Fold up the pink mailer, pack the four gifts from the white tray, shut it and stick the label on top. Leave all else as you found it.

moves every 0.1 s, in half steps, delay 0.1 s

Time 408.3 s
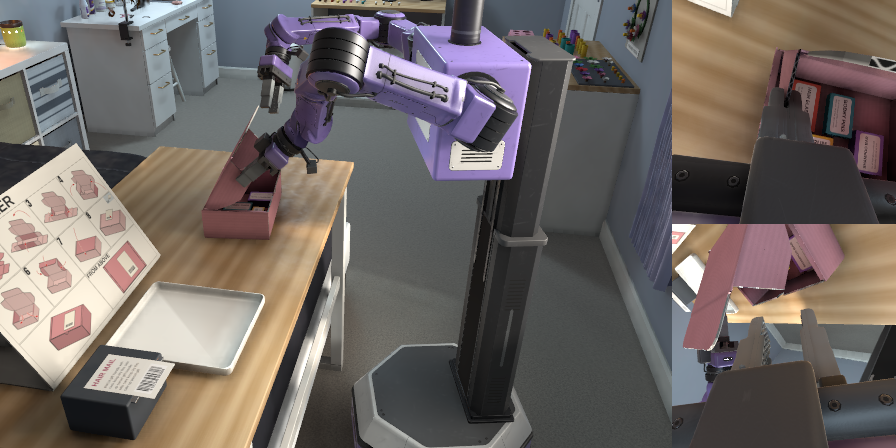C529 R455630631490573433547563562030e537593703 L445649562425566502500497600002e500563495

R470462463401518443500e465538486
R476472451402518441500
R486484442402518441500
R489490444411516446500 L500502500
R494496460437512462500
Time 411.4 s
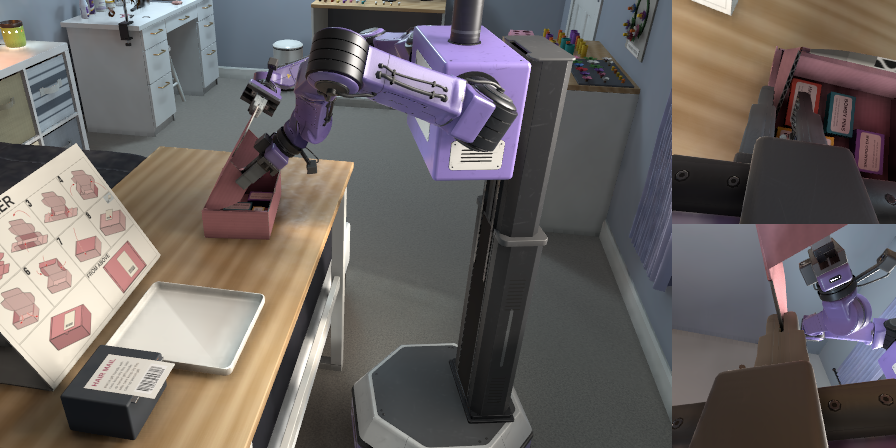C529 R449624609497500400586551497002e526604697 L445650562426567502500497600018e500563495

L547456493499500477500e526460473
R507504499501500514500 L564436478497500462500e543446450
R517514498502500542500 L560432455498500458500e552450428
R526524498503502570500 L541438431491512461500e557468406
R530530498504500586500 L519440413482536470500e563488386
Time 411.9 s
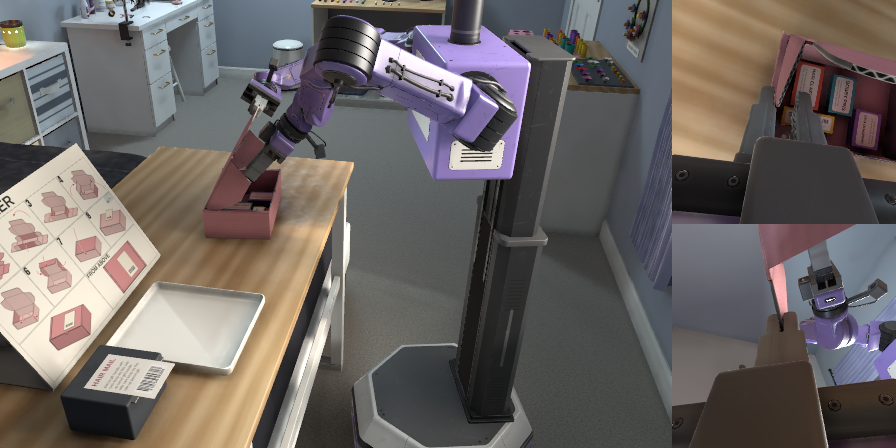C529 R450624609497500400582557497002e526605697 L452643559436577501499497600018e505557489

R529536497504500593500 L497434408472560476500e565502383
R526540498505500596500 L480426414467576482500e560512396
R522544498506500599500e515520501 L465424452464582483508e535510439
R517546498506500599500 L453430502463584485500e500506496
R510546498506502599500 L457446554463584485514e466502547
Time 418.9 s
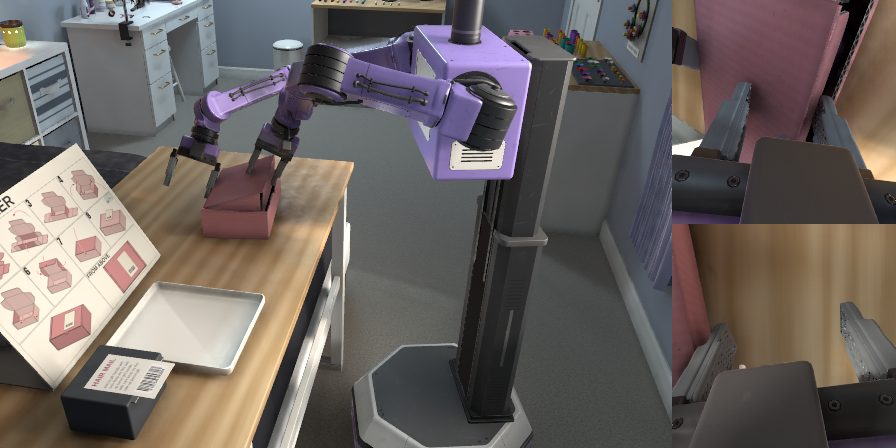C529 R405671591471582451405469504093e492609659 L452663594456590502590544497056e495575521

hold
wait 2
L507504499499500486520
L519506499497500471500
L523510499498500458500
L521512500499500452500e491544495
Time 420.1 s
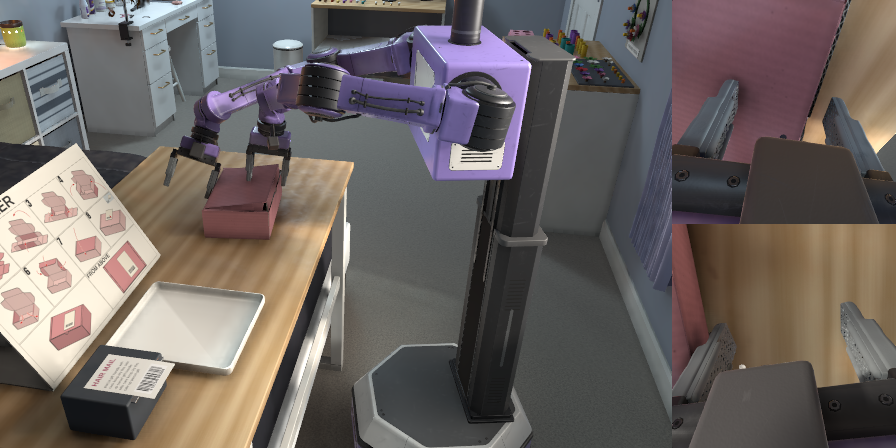C529 R405672591471582451405469504094e492610659 L456665594489599500599511496076e494584521

L503518499
L502514501
hold
hold
hold
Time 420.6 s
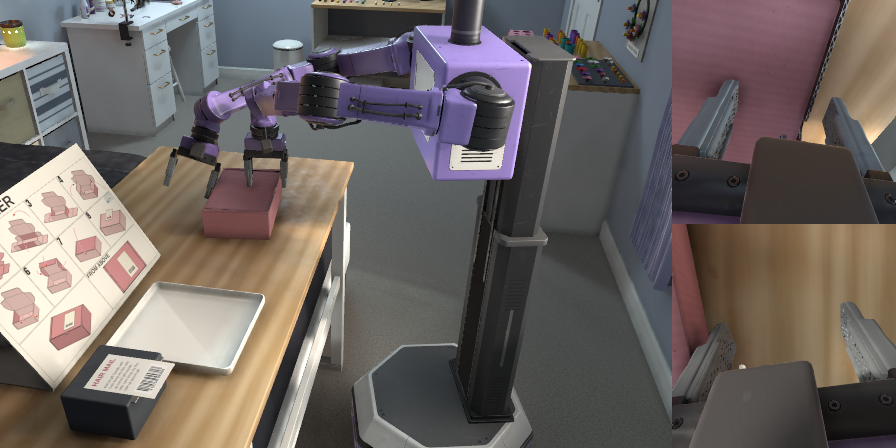C529 R405671591471582451405469504094e492610659 L456668594499600500600501496076e494587523

hold
R494460511 L498470465500500500500
R492420523502500496500 L496438427501502507500e495446416
R508394545510502490500e503444533 L490430379503502520500e499428361
R536396560519504481469e508438540 L491444348504504531497e513430332
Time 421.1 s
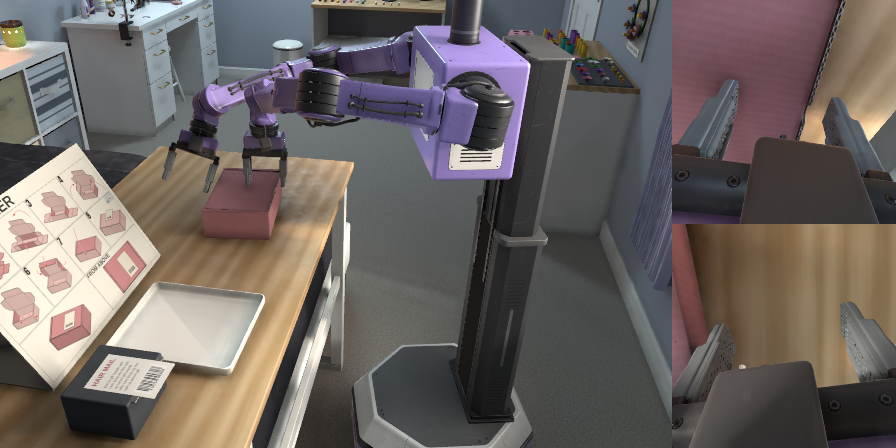C529 R404666593471583451405469504094e492608660 L455664589497600500600503496076e493585519

R569422574529504475500e518440555 L491470327505504541500e527446319
R592450586534506471460e526446562 L490488320506504544495e544460317
R606474593535506469469 L489496317505504546500e561474319
R614486595536506467460 L490498320505504546494e577488323
R617490595536506467469 L491498318505504546500e594508326
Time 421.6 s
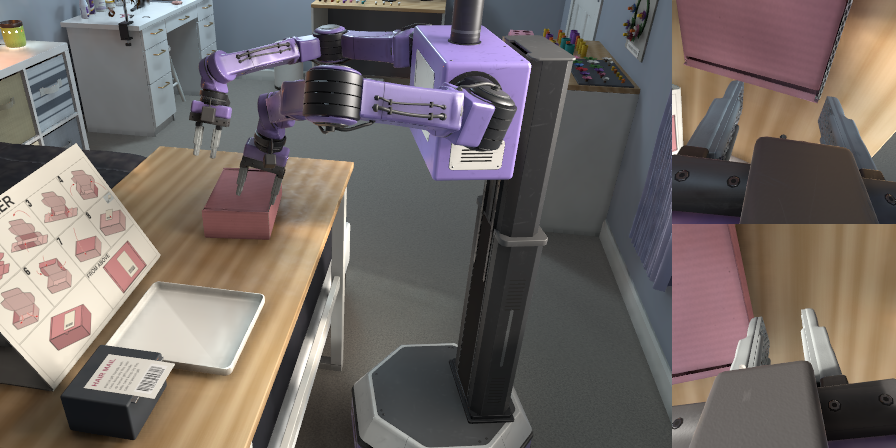C529 R418653607484593468401484503018e495597670 L453659557471596504595530494061e498574487

R614490588535506469500 L492500321505504546494
R587494567527504476500 L490500320505504546500
L490502320505504546494e647554352
R524500519 L488500319507504547500
L488502319505504546494
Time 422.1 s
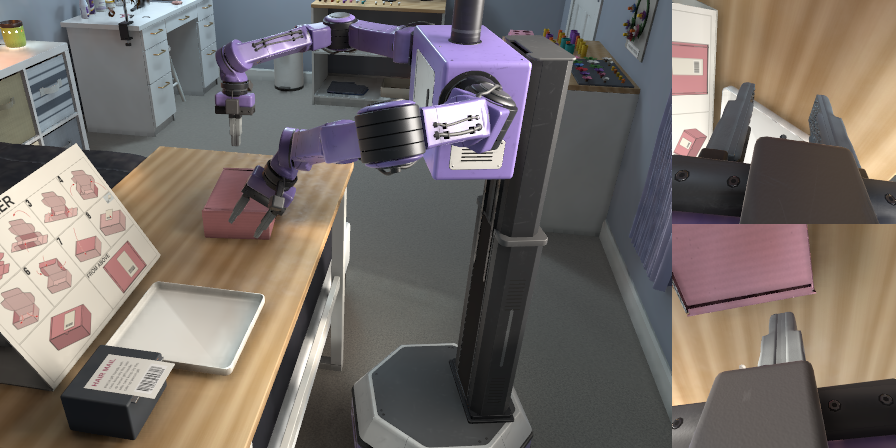C529 R434651620498599485400499504000e501591680 L451658523444582508582557493050e519578455

L489502317504504548500
L489502317504504548494
L489502317504504548500
L489500322505504546494
L494500354503502538500
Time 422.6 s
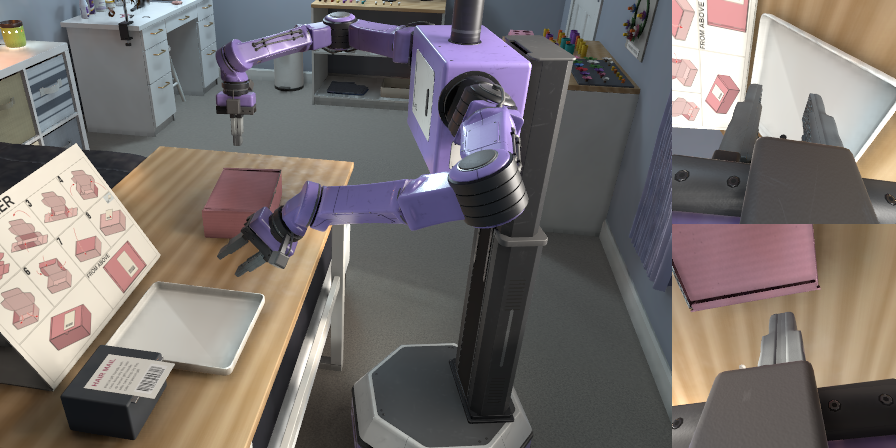C529 R435651621499599486400500504000e502590680 L449659489422561513561579494032e552591438

L497502396502502526500e572532500
L499502434500502516500
L497500455501502512500
L496498461501500512500
L496498461501500512500
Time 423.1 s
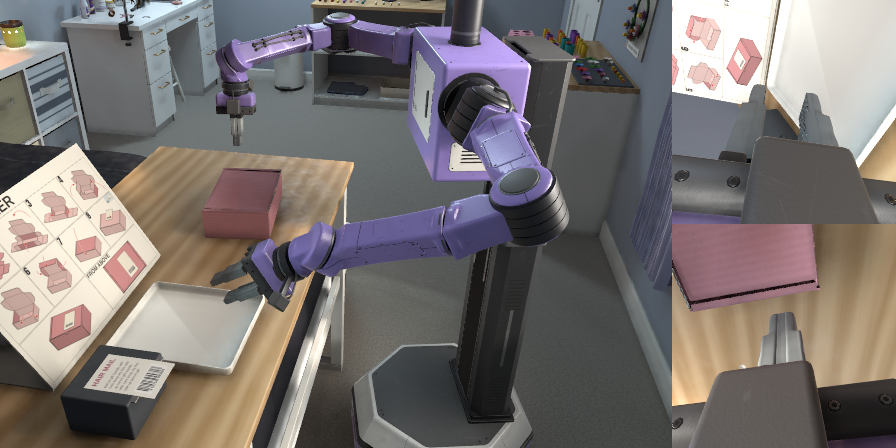C529 R435651621499599486400500504000e502591680 L448659471414549515548587494032e567597437

L497500462502500513500
L499502463502502510500
L497502462502500510500
L497500471501500507500
L499500481e514526508
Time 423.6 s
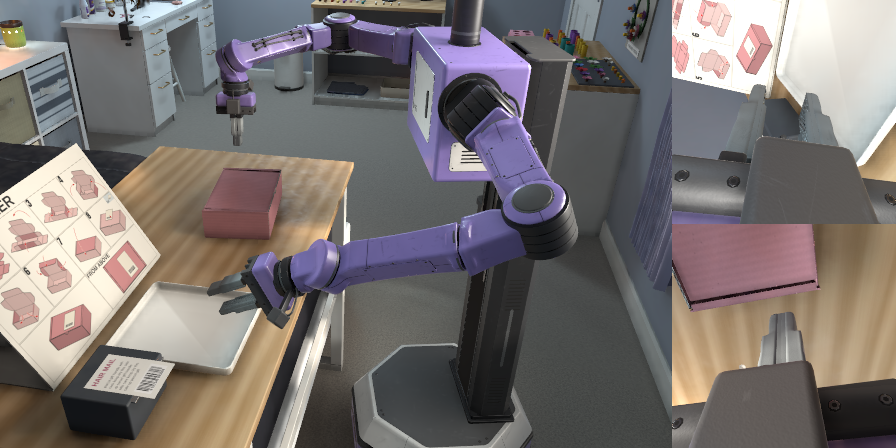C529 R435651621499599486400500504000e502591680 L448659463411542515542591494032e572603439

Le514526508
Le513530509
Le513530509
Le515532510
L499500481502502505497
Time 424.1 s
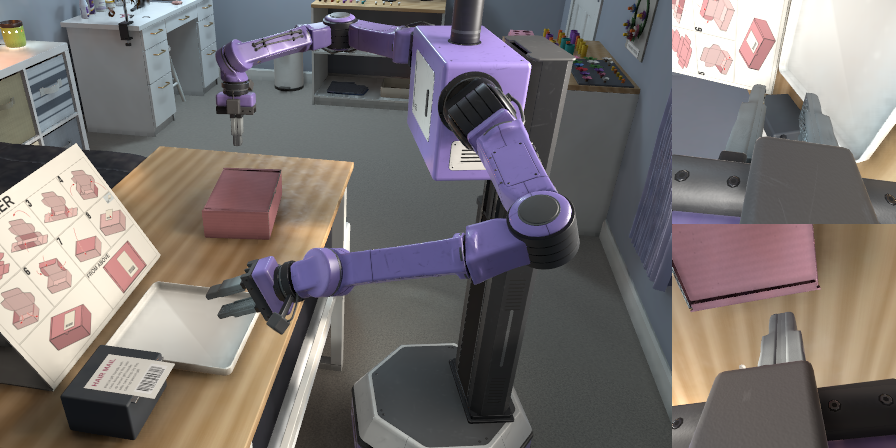C529 R435651621499599486400500504000e502591680 L448659462410541515541591495032e575608440

L494500431502502517497
R500500500 L491502382503504529500e464440483
L487506346504504534500e427410479
L483510332504502531500e370380485
L473522338501500523500e316386504
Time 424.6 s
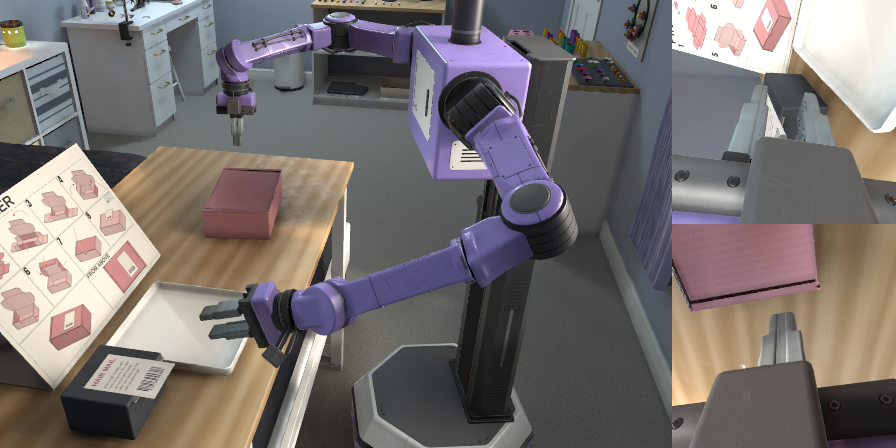C529 R435651621499599486400500504000e502591680 L447661446406529518529596496029e572603439

L461530352e297424527
L461528400e336470535
L467522451500500504500e399502528
L483512484
hold
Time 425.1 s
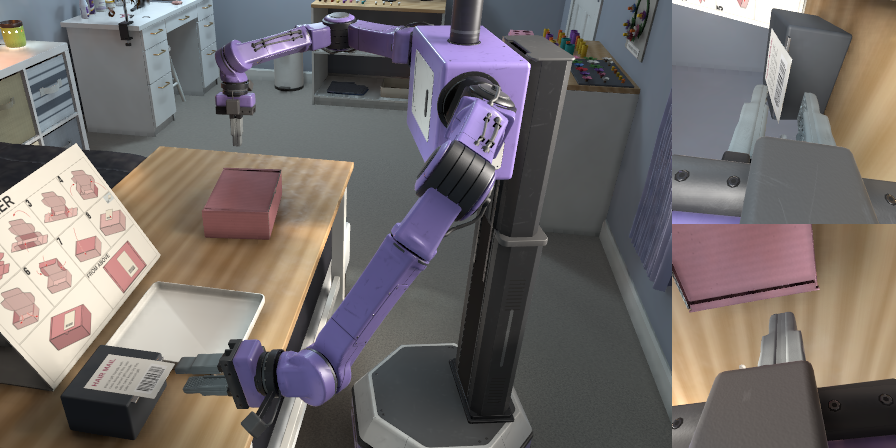C529 R435652621499599486400500504000e502591680 L441665423404521518521598496029e541589441

hold
hold
L478502499500498500500
L455502499
L440502502502498501500
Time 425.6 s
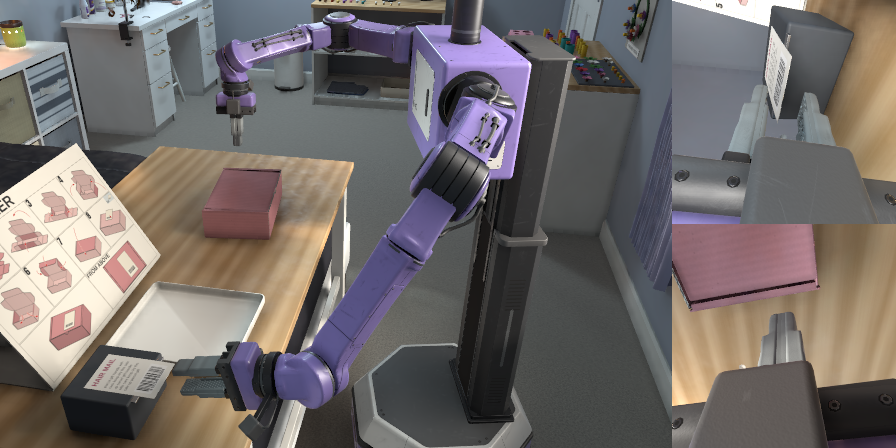C529 R435651621499599486400500504000e502590680 L440666423404521518521598496029e539590442

L440502506
L458502507500498500500
hold
hold
hold
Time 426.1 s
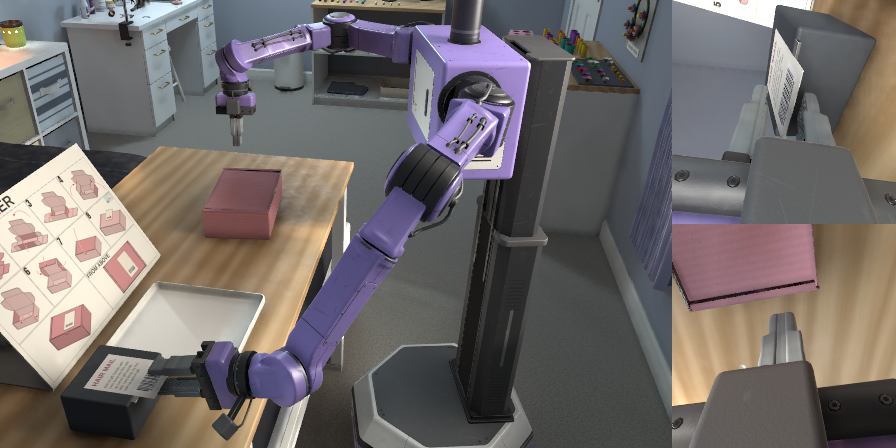C529 R435652621499599486400500504000e502590680 L431666423404521517521598496029e531592446

hold
L499500502500500500471
hold
hold
L500500500
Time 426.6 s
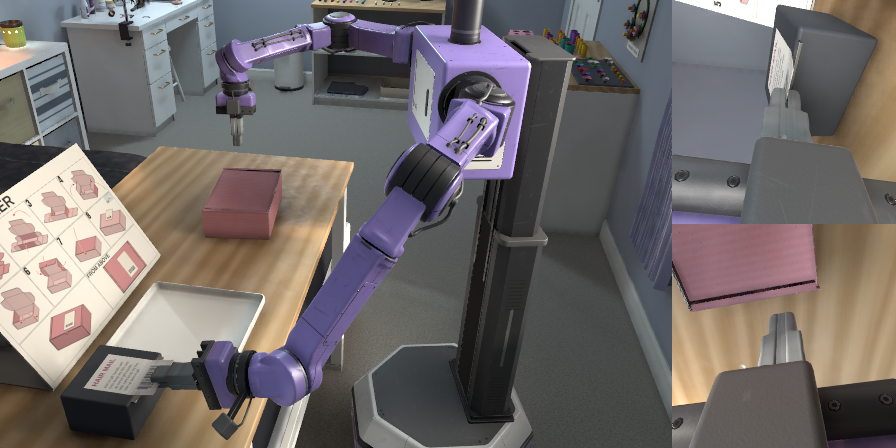C529 R435652621499599486400500504000e502590680 L431666423404521517520598496000e531592446

hold
hold
L508460511
L516418525499498497500e585444464
L525398559500498496500e625440453
L530406605500496496500
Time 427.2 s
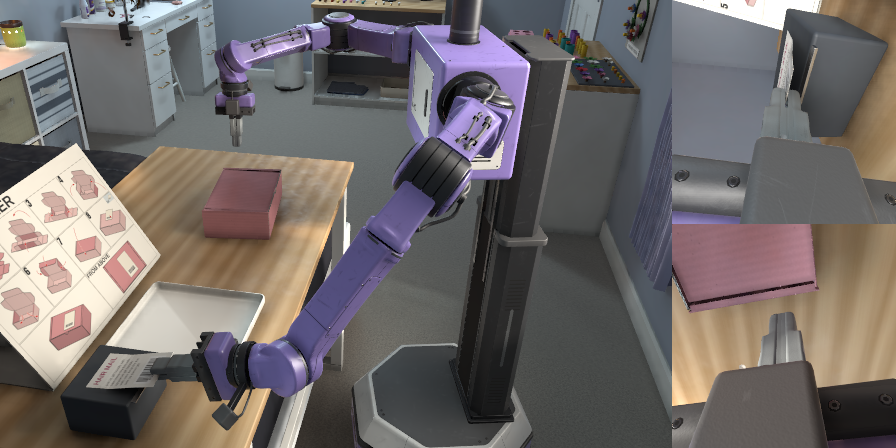C529 R434652621499599486400500504000e502590680 L432660424404522516521598496000e534589444

L525436643501498494500
L517464663499498493500
L513480670500502491500e567542489
L515486671500502491500
L518488671500502491500e458438511
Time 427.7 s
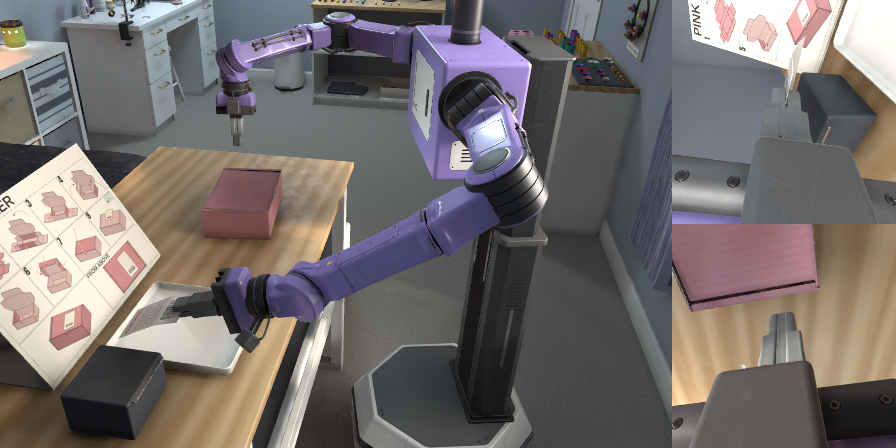C529 R435651621499599486400500504000e502591680 L436650450404526512525597497000e558589438

L521490672500500491500e413398526
L521496672498496490500e382384543
L522500671497494489500e374398557
L523502678497494489500e370418569
L523500681498496487500e366434585
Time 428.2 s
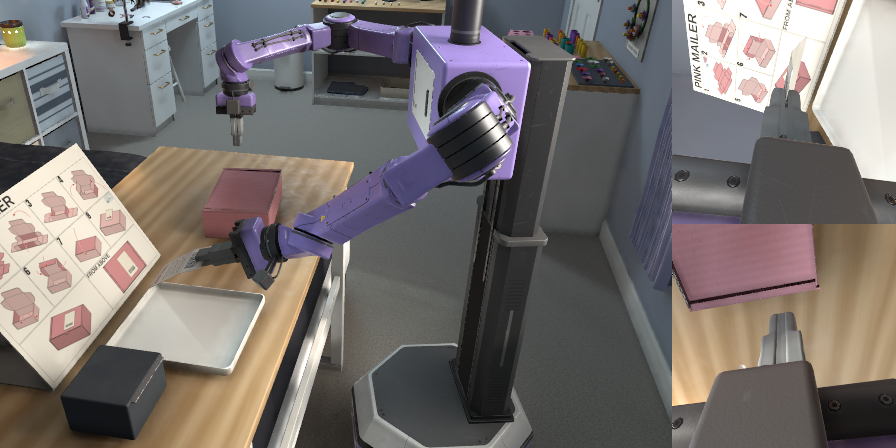C529 R435652621499599486400500504000e502591680 L438648482405530512530595497000e545575442

L524500683498496487500e367444599
L523498685499496488500e362438630
L522498687499496488500e367436660
L522496687498496490500e379440680
L522496687498496490500e401450690
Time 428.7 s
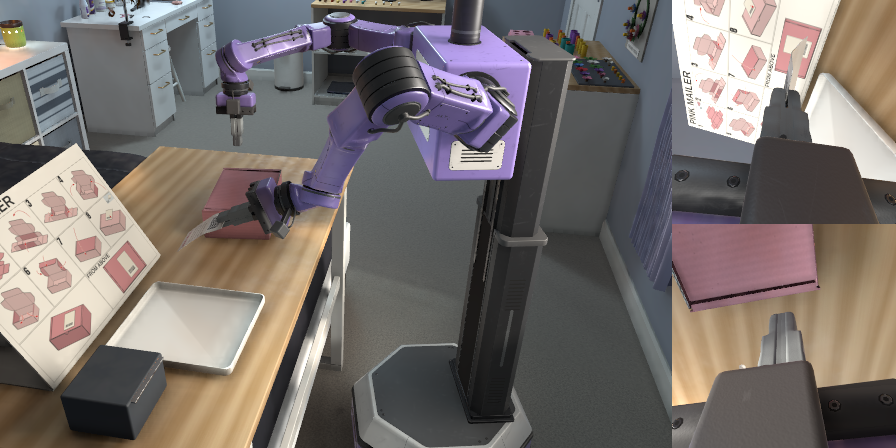C529 R435652621499599486400500504000e502591680 L442647517408537508537593498000e519562462

L525496686498496490500e423462690
L525496686498496490500e445476679
L523496685498496490500e464480681
L523496685498496490500
L523498685498496490500e494498667
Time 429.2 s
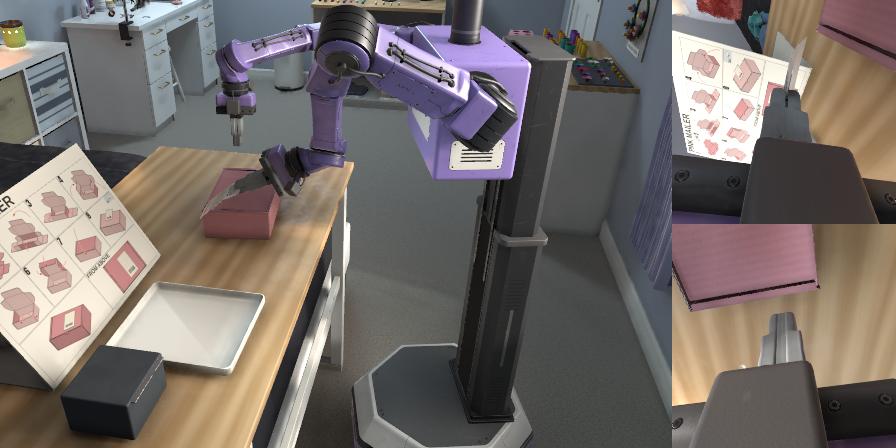C529 R435652621499599486400500504000e502591680 L445646551410543505543590498000e503555496

L522500687500498491500e504510658
L521504686e503530642
L517508679e501548625
L513508636501500498500e500546589
hold
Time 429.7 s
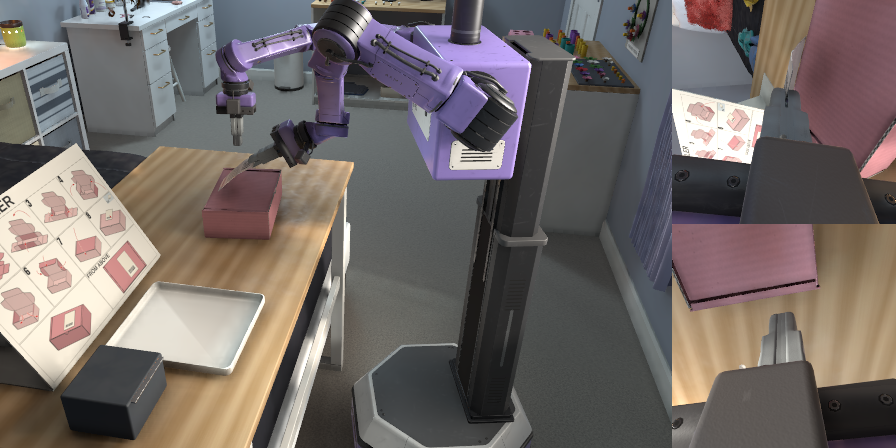C529 R435651621499599486400500504000e502590680 L449647586412547503547588498000e502558526

hold
hold
hold
L500500500
R501502498 L499502502
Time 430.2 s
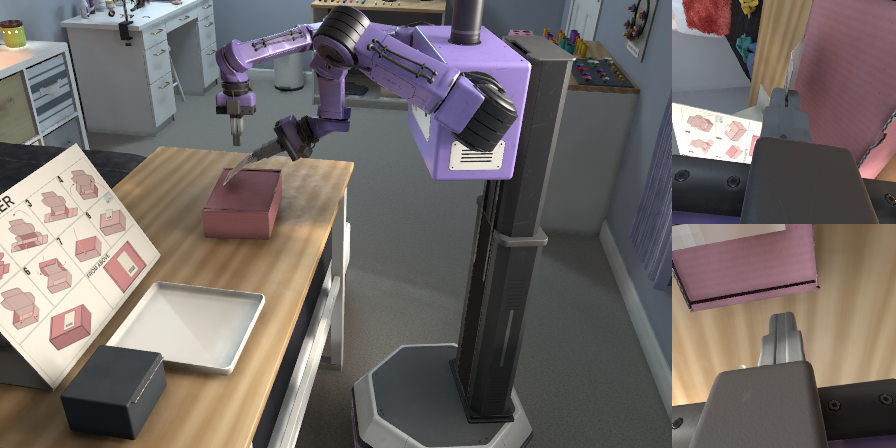C529 R435651621499599486400500504000e502591680 L449647593412547504547588498000e503562532

R500510484504500500500 L496514503
R497520464510500498500 L495530502
R495530445514500499500 L505550498
R494534435517500498500 L518566496
R495536434517500498500 L527576496e486556517
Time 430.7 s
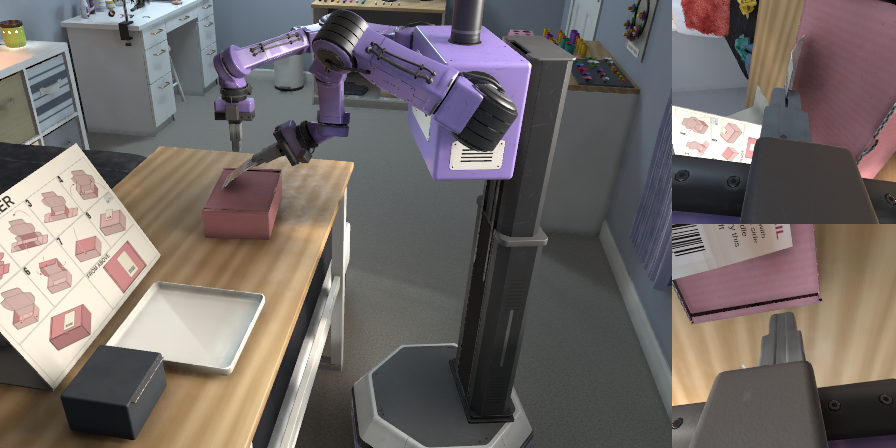C529 R435654616500600491400500504000e499591676 L449652593412547504547588498000e502564534

R496538432516500500500 L528578499e483564511
R495540416513500500500e460516422 L522560501
R495546395e460524413
R496554402 L505516498
R498558428
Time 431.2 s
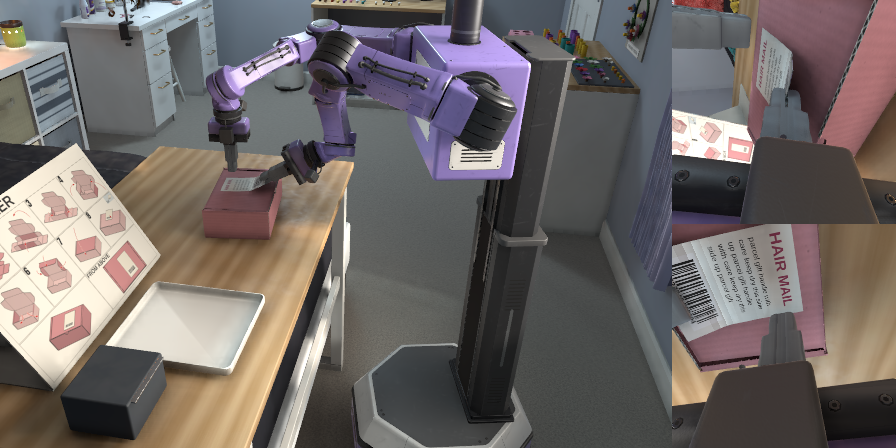C529 R433662601501600500400501504000e491592663 L453663593412547504547588498000e500573537

R500548462
R501528485
R501500494
R506480494
R536482492
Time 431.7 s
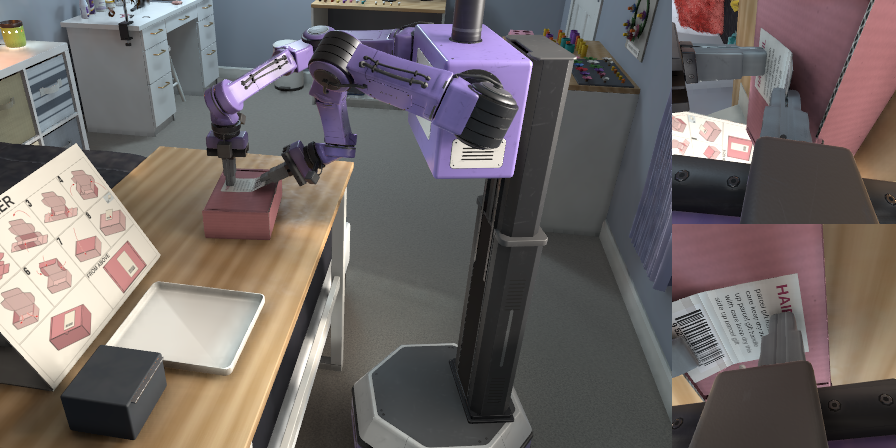C529 R433667594500600500400500505000e488595655 L453664593411546503546589498000e500574537

R569490494e513490539
R573512499
R549530501 L504498502500500500512
R520530501
hold
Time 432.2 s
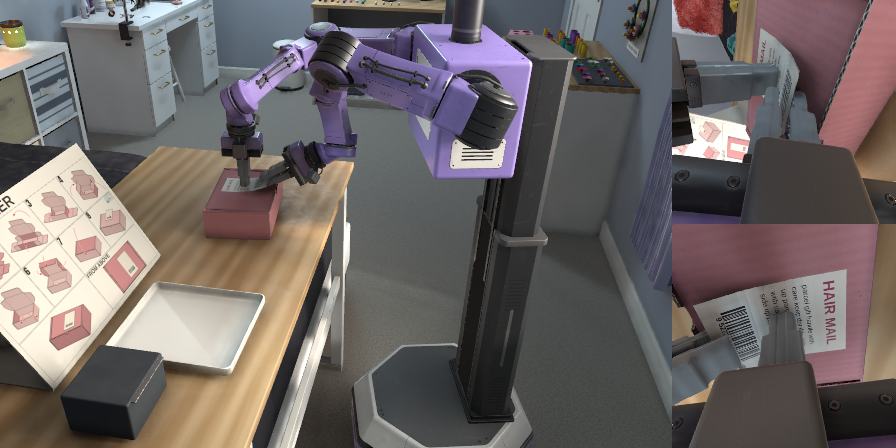C529 R443667593500600500400500504000e490594660 L453663593412547504547588498012e500574537

hold
L499500497
L517490498
L538478493
L545460467e506456476
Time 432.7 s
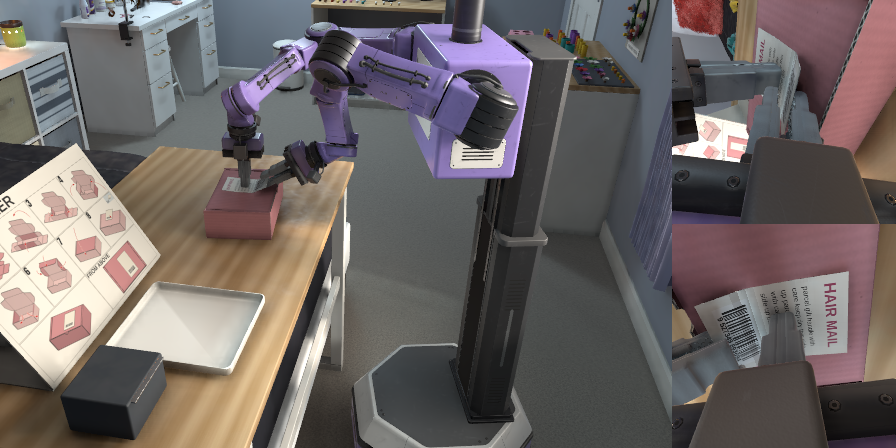C529 R443667593499600500400499504000e490594660 L455663593412547504547588498012e500573537

R502514501 L538450434e504438450
R502496501 L515454399
R504478500 L496466376500500500512
R537478499 L485480363
R570488497e514488533 L482488356500500500513e500456398
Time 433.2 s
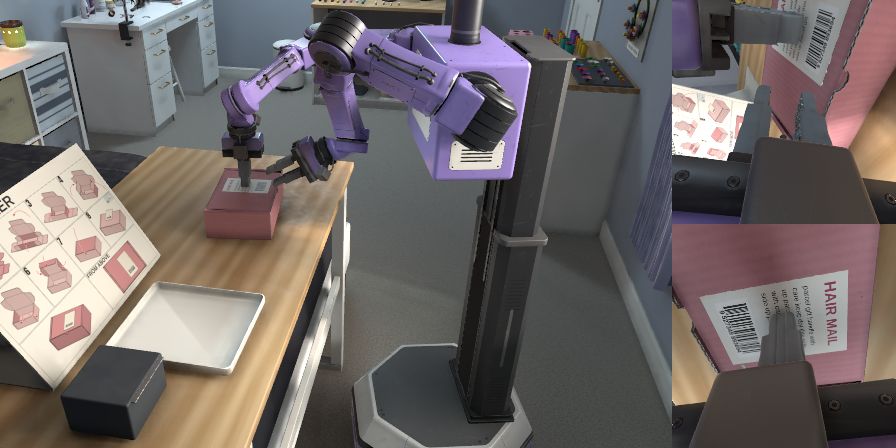C529 R443667593500600500400500504000e490594660 L460655579412547504547588498024e501563529

R572512498 L480490355e504462395
R548532499 L480492355500500500513e508468393
R519532499 L477494356e516468395
R503520499 L477496361e521472398
R501494498 L482498393e518480424
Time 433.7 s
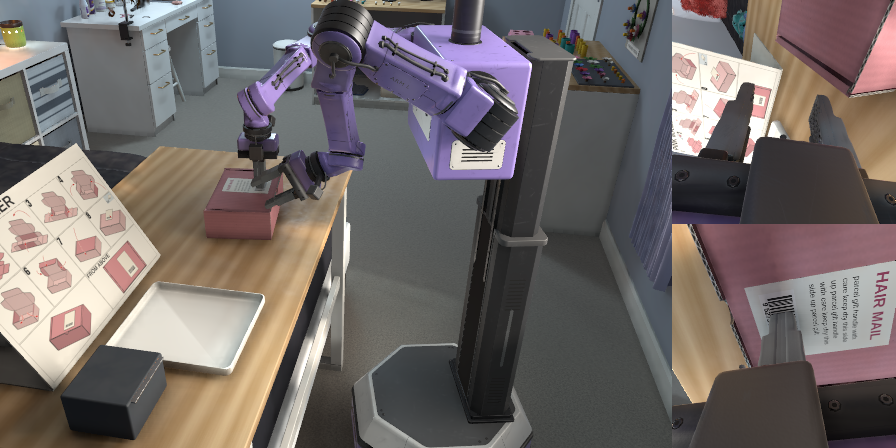C529 R452668593500600500400500504000e492593664 L456653552412547505547588498050e502556509

R502468501 Le512490452
R501434514 L495500472
R501404532498500499510
R501404562
R502418585500500500522e542468566
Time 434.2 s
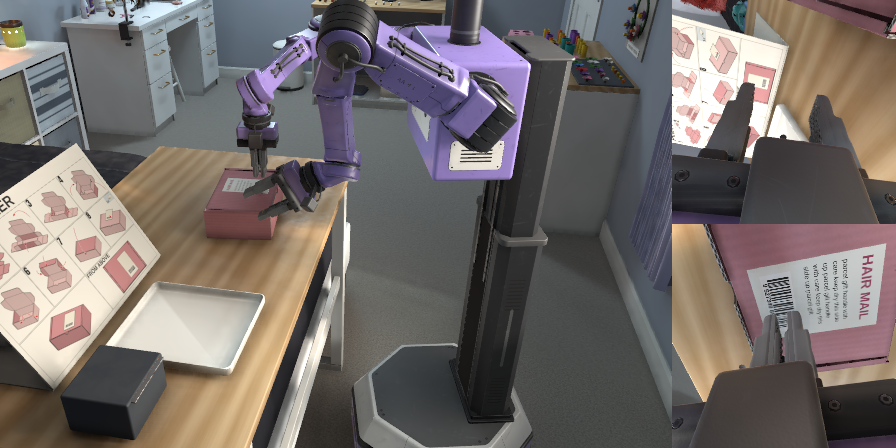C529 R452659595500600500400500504010e493590666 L454653541412547505547588498050e504553499

R500440606
R499458620501500498520
R500468627
R501474630501500498519e568500573
R502476628e573502571
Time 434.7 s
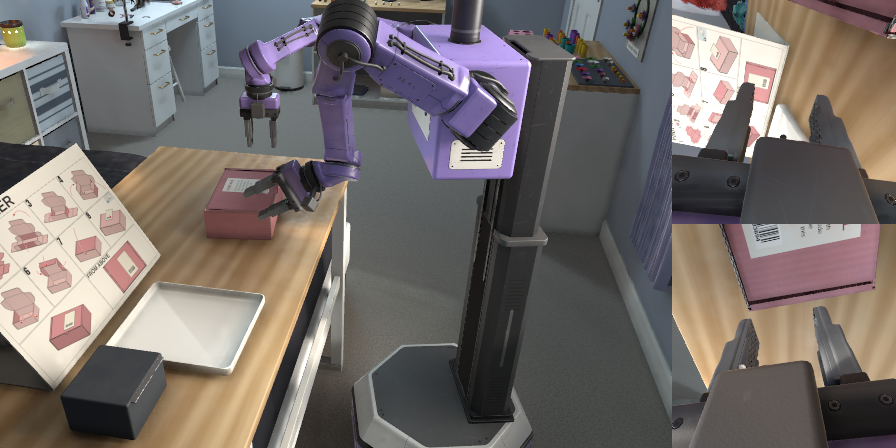C529 R452648616500600500400500504063e502585680 L454653541412547504547588498050e504553500

R501476625e571508563
R502482594
R500490559
R500496525
hold
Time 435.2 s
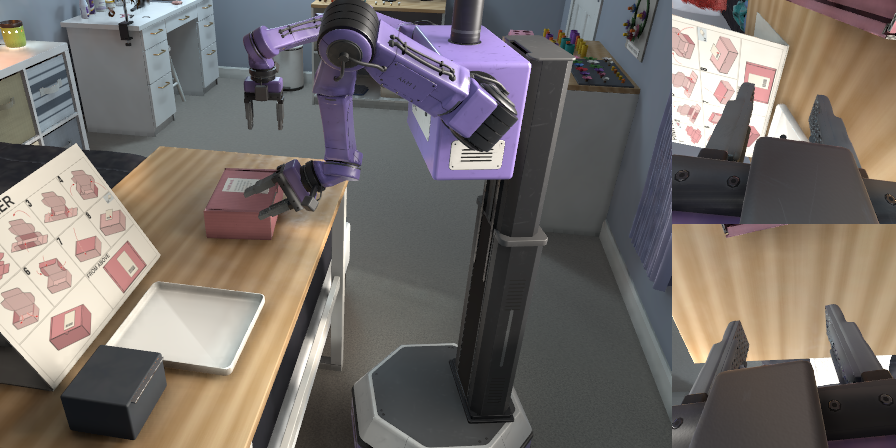C529 R452645635500600500400500504070e514586691 L454653541412547504547588498050e504553499

hold
hold
hold
hold
hold
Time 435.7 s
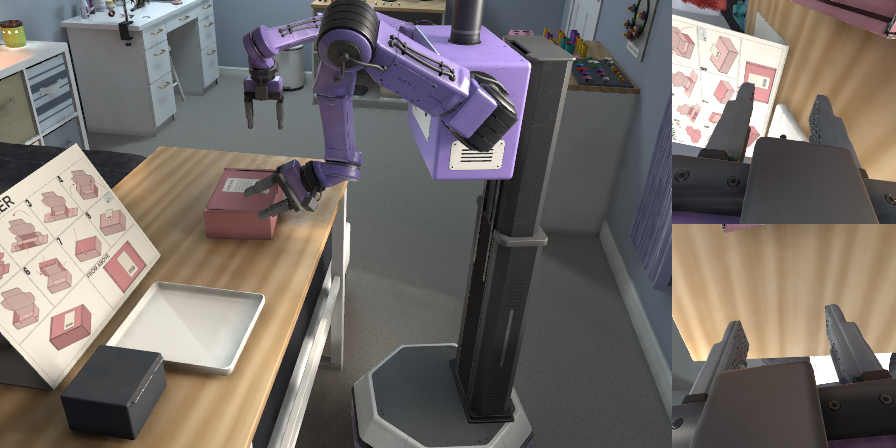C529 R452645635501600500400501505070e514586691 L454653541412547504547588498050e504553499

L500500500
hold
hold
hold
hold
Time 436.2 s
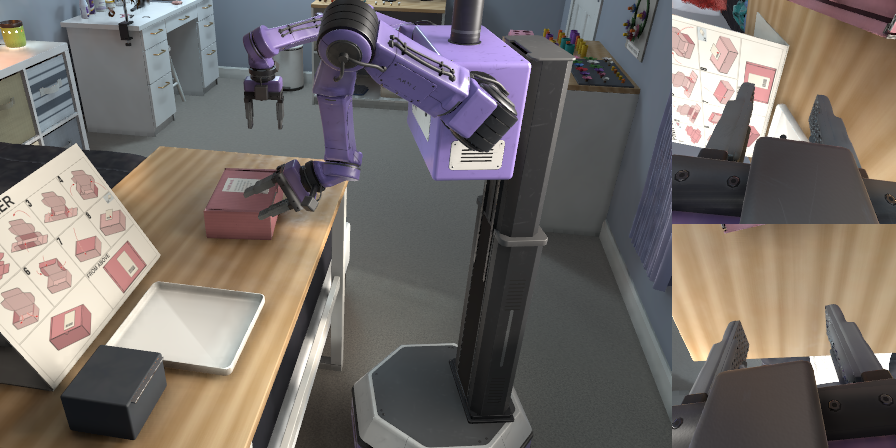C529 R452645635501600500400501505070e514586691 L454653541412547504547588498050e504553499

hold
